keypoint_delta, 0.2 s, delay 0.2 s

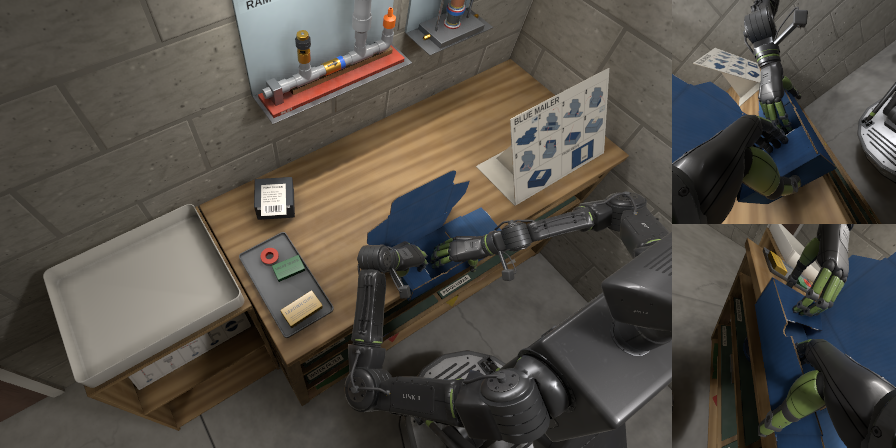R 356 1198 571, -8 100 4, -99 -8 10, 96, tips 16 -13 123, 21 105 124, 4 107 125, -12 107 122, -28 105 102. L 209 1138 521, 8 100 4, -86 9 -51, 53, tips 15 -13 124, 21 -80 126, 4 -82 126, -12 -80 122, -27 -82 110. Base. Camera 1990, 0 86 51, 100 0 0

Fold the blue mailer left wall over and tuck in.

R497516502510491494526509491t497500500i500500500m504488503r500499500l500500500 L500521506527495521441507469t503464490i499519496m501512497r500505500l500506500 B500500500
